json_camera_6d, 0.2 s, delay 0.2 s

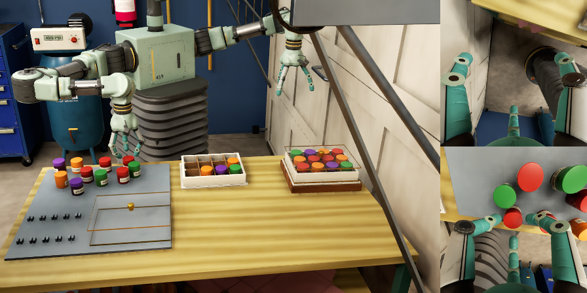R -324 17 1495, -1 90 44, -97 -11 20, 49, tips 0 -33 147, 28 16 147, -28 16 147. L 271 -232 1659, -1 89 45, -62 35 -70, 142, tips 0 82 147, 71 -41 147, -71 -41 147. Base. Camera 769, 0 -89 -45
{"right": {"position": [-0.324, 0.017, 1.495], "rotation": [-0.230, 0.431, -0.873, -0.973, -0.108, 0.203], "gripper": 0.049, "thumb": [0.000, -0.033, 0.147], "index": [0.028, 0.016, 0.147], "middle": [-0.028, 0.016, 0.147]}, "left": {"position": [0.271, -0.232, 1.659], "rotation": [0.783, 0.284, -0.554, -0.622, 0.348, -0.701], "gripper": 0.142, "thumb": [0.000, 0.082, 0.147], "index": [0.071, -0.041, 0.147], "middle": [-0.071, -0.041, 0.147]}, "base": [0.000, 0.000, 0.000]}

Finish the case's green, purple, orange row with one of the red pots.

{"right": {"position": [-0.322, 0.018, 1.496], "rotation": [-0.231, 0.431, -0.873, -0.973, -0.109, 0.204], "gripper": 0.049, "thumb": [0.000, -0.032, 0.147], "index": [0.028, 0.016, 0.147], "middle": [-0.028, 0.016, 0.147]}, "left": {"position": [0.271, -0.232, 1.659], "rotation": [0.783, 0.284, -0.554, -0.622, 0.348, -0.701], "gripper": 0.142, "thumb": [0.000, 0.082, 0.147], "index": [0.071, -0.041, 0.147], "middle": [-0.071, -0.041, 0.147]}, "base": [0.000, 0.000, 0.000]}
